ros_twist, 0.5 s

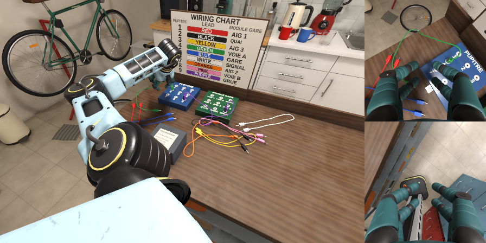R 397 -284 195, 0 0 -100, -23 -97 0, 25, tips 19 -20 131, 19 20 131, -19 20 131, -19 -20 131. L 271 750 119, -4 52 -85, 99 11 2, 25, tips 19 21 132, 19 -21 131, -19 -20 131, -19 21 131. Base. Head 66 44. Camera 86 77 531, 29 66 -69, 92 -40 0

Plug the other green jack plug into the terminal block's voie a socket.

right_twist: {linear: {x: -0.001, y: 0.000, z: 0.000}, angular: {x: 0.00, y: 0.00, z: 0.00}}
right_gripper: {position: 0.025}
right_thumb: {thumb_x: 0.000, thumb_y: 0.000, thumb_z: 0.000}
right_index: {index_x: 0.000, index_y: 0.000, index_z: 0.000}
right_middle: {middle_x: 0.000, middle_y: 0.000, middle_z: 0.000}
right_ring: {ring_x: 0.000, ring_y: 0.000, ring_z: 0.000}
left_twist: {linear: {x: -0.092, y: -0.037, z: -0.036}, angular: {x: -0.56, y: -0.35, z: 1.21}}
left_gripper: {position: 0.025}
left_thumb: {thumb_x: 0.000, thumb_y: 0.000, thumb_z: 0.000}
left_index: {index_x: 0.000, index_y: 0.000, index_z: 0.000}
left_middle: {middle_x: 0.000, middle_y: 0.000, middle_z: 0.000}
left_ring: {ring_x: 0.000, ring_y: 0.000, ring_z: 0.000}
cmd_vel: {linear: {x: 0.000, y: 0.000}, angular: {z: 0.000}}
head: {pan: 0.00, tilt: 0.00}
